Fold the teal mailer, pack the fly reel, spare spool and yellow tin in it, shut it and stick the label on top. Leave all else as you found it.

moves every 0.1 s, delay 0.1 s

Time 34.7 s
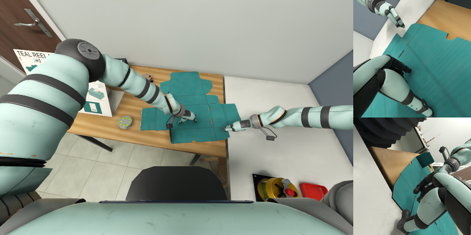C560 R567641309478596517402480491025t513513590i513565591m505537562e624546270 L516643324500600509400501495056t511508604i512416605m505463563e445544312 E500553

hold
Lm500500497
R500499502 Li502509502
L498511501t502491502i502507502m500500497
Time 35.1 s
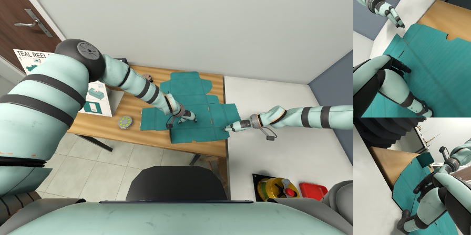C560 R567641309478596517402480491025t513513590i513565591m505537562e624546270 L516643323501600509400501496056t511508604i511416605m505463559e445544313 E500553

Lt502493502i502505501
Lt502494502i502503501m500500498
Lt501495502
R499503500 Lt501496501i501502501m500500501
R499510500499500500500 Lm500500502
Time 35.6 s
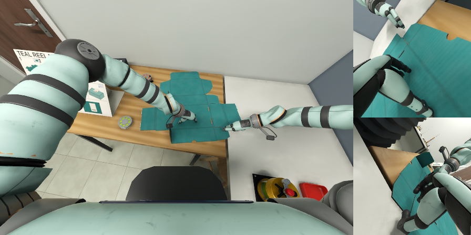C560 R567641310478596517402480491025t513513590i513565591m505537562e624546271 L516643324501600509400501496056t511508604i511415605m505463556e445544312 E500553

R498513500 Lt501495501i501503501
R496509500 Li502502501
R493504500 Lt502496501m500500501
R490502499 Li501501500m500500501
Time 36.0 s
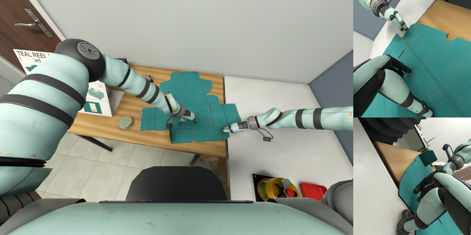C560 R566645310478596516403479492025t513513590i513565591m505537562e623550272 L516643324500600509400501496056t511509604i511416605m505463558e445544312 E500553

R488502499 Lt501497501m500500502
R488502500 Li501500500
R491501500
R494499500 Lm500500501
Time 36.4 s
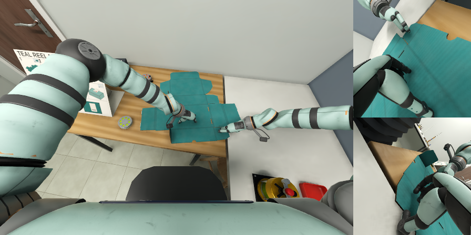C560 R562645310479597516402481492026t513512590i513565591m505537562e622550274 L516643324500600509400501496056t511509603i511417605m505463560e445544313 E500553

R494495500t501502500
R494488500
R492482499t501504499 Lm500500501
R489479499500500501500t500505498
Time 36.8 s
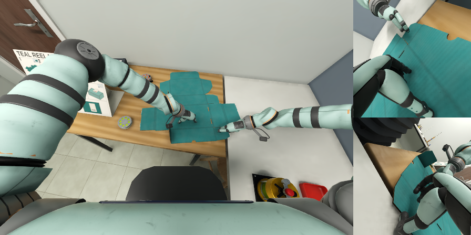C560 R561643309479596516402480492028t514510592i513565591m505537562e622548273 L515643323501600509400501496057t511509603i511417605m505463561e444544312 E500553

R484479498t500506498
R480480498t500508497
R488484499t501508497 Li502498500
R505489501t500508498
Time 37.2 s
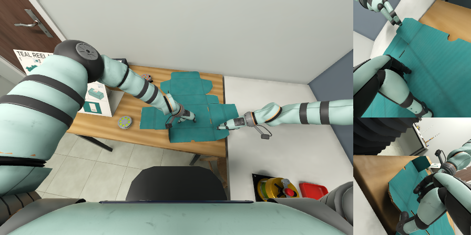C560 R557634309479596517402480492028t514510591i513565591m505537562e622542273 L515643324501600509400502496057t509510603i511418606m505463561e444545313 E500553

R519504502
R524523502t499499501
R517531501t499496501
R506525500
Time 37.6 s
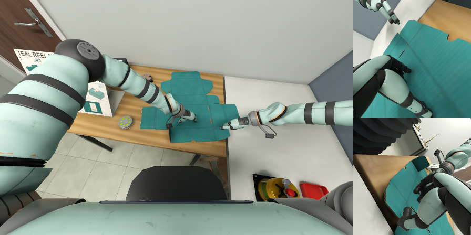C560 R563637309478596516402479492021t514517589i513565591m505537562e625544271 L516643324501600509400501496056t509509603i511416605m505463561e445544312 E500553

R496515500t500497501
R488506500
R484499499
R485494499
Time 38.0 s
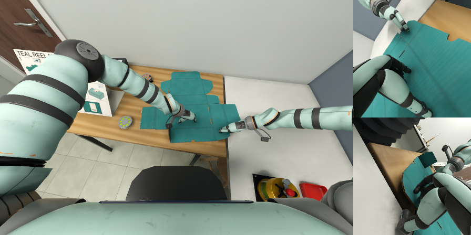C560 R562644309478596516403479492025t513513590i513565591m505537562e623550273 L515643324501600509400501496056t509509603i511416605m505463561e445545312 E500553

R485490499
R485486499
R484483500
R483482499
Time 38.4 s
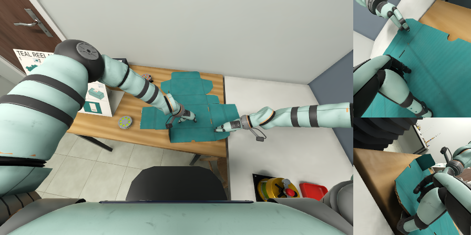C560 R555641309478596516402479492025t513513591i513565591m505537562e622548275 L515643324501600509400501496056t509509603i511417605m505463561e445545312 E500553

R481485499
R477489499
R475494499t500501499
R474499499
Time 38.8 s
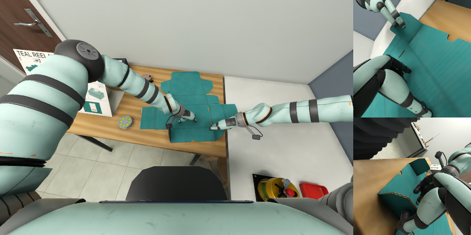C560 R547634308478596516402479492025t513513591i513565591m505537562e620544278 L515643324501600509400501496056t509509603i511417605m505463561e445545312 E500553

R475504499
R478509499
R482513499
R486515499t500501500
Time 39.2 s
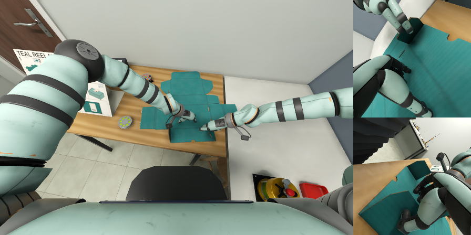C560 R536636308478596516402480492025t513513590i513565591m505537562e615547285 L516643324501600509400501496056t509509603i511416605m505463561e445545312 E500553

R490514499
R493512500
R496509500t501500500
hold
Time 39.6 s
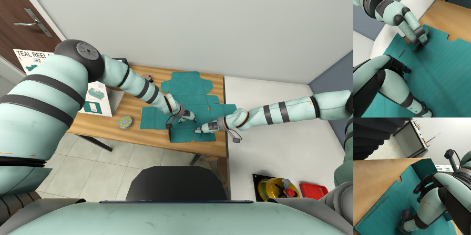C560 R531642308478596516402479492024t513514590i513565591m505537562e612554288 L516643324501600509400501496056t509509603i511416605m505463561e445545312 E500553

R500496500
R501485500t501499501
R505471501 L499507499
R509458501 L499500499
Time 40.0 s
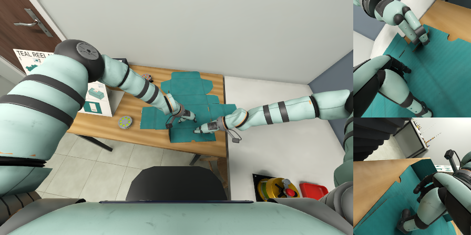C560 R531640307478596516402480492024t514514590i513565591m505537562e612552288 L516643324501600509400501496057t509509603i511416605m505463561e445544312 E500553

R511462510 L500494504
R512480524t499500500 L500489511
R516495538 L498490521
R521502548 L497494532t501500500i500499500m500500501
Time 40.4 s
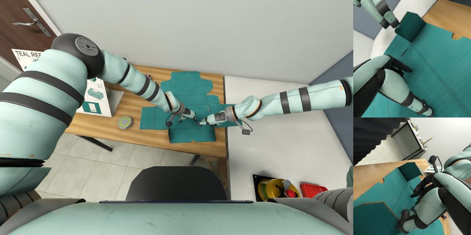C561 R535627312478596516403479492025t514513591i513565591m505537562e613538284 L515641325500600509400500495054t512506604i513416605m505463561e446541311 E500553

R526507552 L497499533
R528509553 L498504524
R529510552 L498508513
R529512551 L498510504
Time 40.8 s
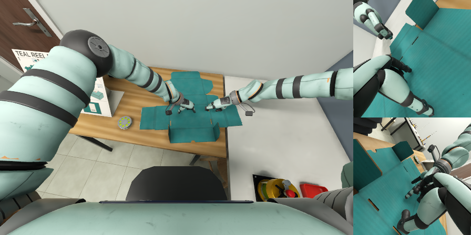C561 R547629334478596515403479492025t513513591i513565591m505537562e609542289 L514641338500600508400500496054t513506604i513415605m505463562e453540310 E500553

R528514547 L498509499
R525515541 L498509498
R519516533 L498511499
R513518524
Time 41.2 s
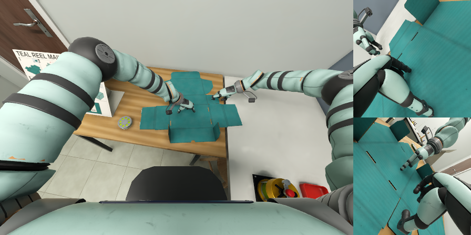C560 R560635356477596515403478491025t513513591i513565591m505537562e600555297 L515643340500600509400500495055t512507604i512415605m505463562e453543311 E500553

R508515515
hold
Lt502499501
Li501499500
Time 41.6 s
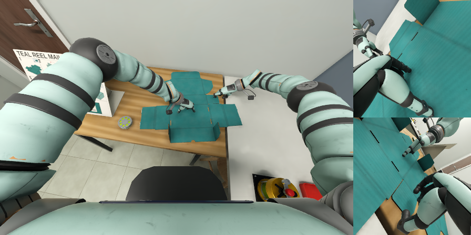C560 R564641363478596516403479492025t513513591i513565591m505537562e591565300 L515643341500600509400500495055t512507604i512415605m505463562e454543311 E500553

hold
hold
R499500501 Lt503499500
L498511499i502499499
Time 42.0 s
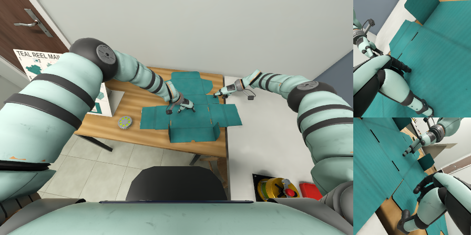C560 R564641363478596516403479492025t513513591i513565591m505537562e591565300 L515643341500600509400500495055t512507604i512415605m505463562e454543311 E500553

R499500500
hold
hold
hold
R500506499500501500500
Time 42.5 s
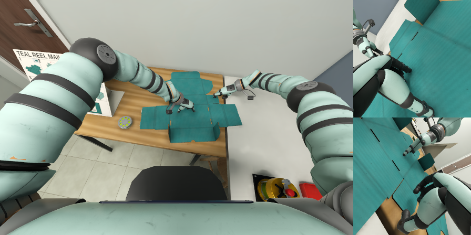C560 R564641363478596516403479492025t513513591i513565591m505537562e591565300 L515643341500600509400500495055t512508604i513416605m505463562e454543311 E500553

R500513499500502500500 Lt503497501
R498511499 Li502497499
R495507499
R492503500 Li501497498
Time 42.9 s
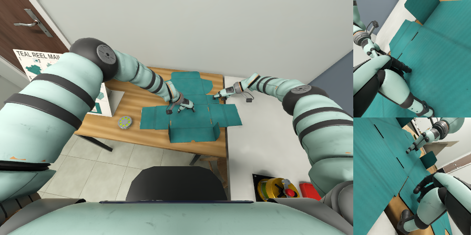C560 R564645363478596517402479493025t513513591i513565591m505537562e590569300 L515643341500600509400500495055t512508604i513416605m505463562e454543311 E500553

R488502499 Lt503497501i501497498
R487502500 Lt504496501i502496498
R488502500 Li502495498
R492500499 Lt504496501i502495498
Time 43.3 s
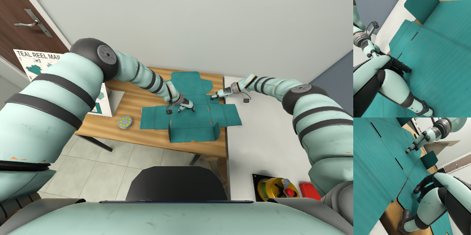C560 R560645363479596517402480494024t513514590i513565591m505537562e589568301 L515643341499600509400500495055t512507604i512415605m505463562e454543311 E500553

R494498499t501501500 Lt504495501i502494497
R494492500 Li502494497
R493486500e502485502 Li502493497
R490481499t501503499e504481502 Li501493497
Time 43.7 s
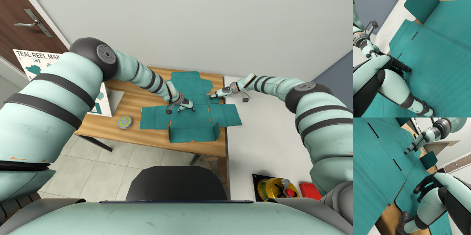C560 R559644363479596517402480494027t513511592i513565591m505537562e590566300 L514643341499600509400500495056t513507604i513415605m505463562e454543311 E500553

R486478498499500500500t501504498 Li501493496
R482479499t501506498 Li501492496
R481482499t501507497 Li501492496
R494487499t502507497 Li501492496
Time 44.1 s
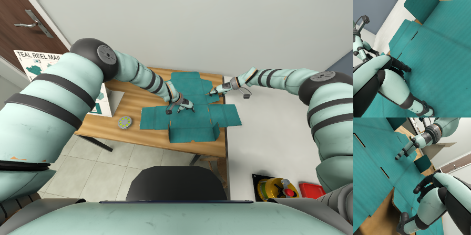C560 R556635363480596517402481494029t513509591i513565591m505537562e593556301 L514643341499600509400499495056t513507604i513414605m505463562e453543311 E500553

R511496500t502506498 Lt504495501i502492496
R521513502t501502499 Li502492496
R521529501t500498501 Li501493496
R511530500t499497501 Li501494496
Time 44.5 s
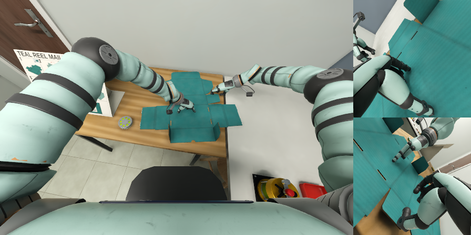C560 R559635363479596516402480494022t515516589i513565591m505537562e594557300 L515643341498600509400498495056t513506604i513412604m505463562e455543311 E500553

R500521500 Li501494497
R490510500t499499501 Li501494497
R485502499 Li501494497
R483496499 Li501494497
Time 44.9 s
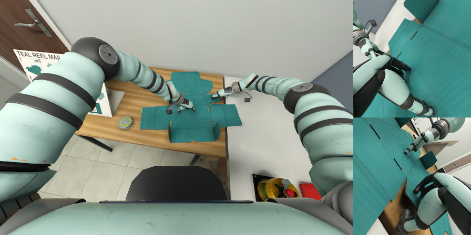C560 R561645363479596516402479494024t514514590i513565591m505537562e590567300 L514643341498600509400498495056t513506604i513411604m505463562e455543311 E500553

R484493499 Li500494497
R484488499 Li500495497
R484483500 Li501495497
R482482499 Li501495497
